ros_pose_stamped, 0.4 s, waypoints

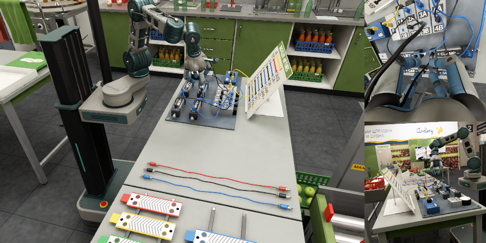R 457 88 1022, 10 35 -93, -85 -45 -26, 33, tips 0 -26 157, 26 0 158, 0 26 157, -26 0 158. Base. Camera 572 -1043 1584, -14 80 -59, 99 17 -1
pose: {position: {x: 0.4568, y: 0.0883, z: 1.0216}, orientation: {x: -0.851, y: 0.492, z: 0.046, w: 0.177}}
gripper: {position: 0.0333}
thumb: {thumb_x: 0.0000, thumb_y: -0.0261, thumb_z: 0.1571}
index: {index_x: 0.0262, index_y: 0.0000, index_z: 0.1577}
middle: {middle_x: 0.0000, middle_y: 0.0262, middle_z: 0.1573}
ring: {ring_x: -0.0260, ring_y: 0.0000, ring_z: 0.1578}
base: {forward: 0.0000, left: 0.0000, turn_left: 0.000}

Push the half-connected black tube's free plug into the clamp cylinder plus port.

pose: {position: {x: 0.4545, y: 0.0899, z: 1.0216}, orientation: {x: -0.851, y: 0.493, z: 0.046, w: 0.177}}
gripper: {position: 0.0334}
thumb: {thumb_x: 0.0000, thumb_y: -0.0262, thumb_z: 0.1570}
index: {index_x: 0.0261, index_y: 0.0000, index_z: 0.1576}
middle: {middle_x: 0.0000, middle_y: 0.0263, middle_z: 0.1573}
ring: {ring_x: -0.0264, ring_y: 0.0000, ring_z: 0.1578}
base: {forward: 0.0000, left: 0.0000, turn_left: 0.001}
